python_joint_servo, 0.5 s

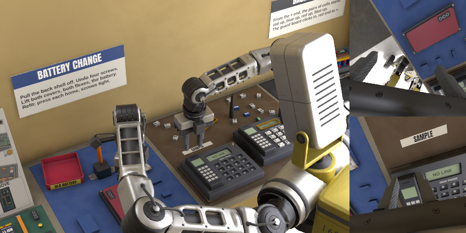R joints 116 15 -109 89 -68 80 -88, 455 -31 86, 6 -3 -100, -41 -91 0, 35. L joints 132 56 -110 100 -65 101 -110, 410 280 186, 0 0 -100, 45 -89 0, 110. Torso joints 221. Base. Camera -405 1052 1235, 52 -61 -60, -77 -64 -1
right.servo_j([2.030, 0.261, -1.905, 1.548, -1.181, 1.398, -1.536])
right.gripper.move(0.035)
left.servo_j([2.302, 0.972, -1.916, 1.746, -1.131, 1.766, -1.928])
left.gripper.move(0.110)
torso.move(0.221)
base.move(0.000, 0.000, 0.000)

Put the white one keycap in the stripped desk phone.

right.servo_j([1.913, 0.214, -1.968, 1.113, -1.302, 1.411, -1.774])
right.gripper.move(0.034)
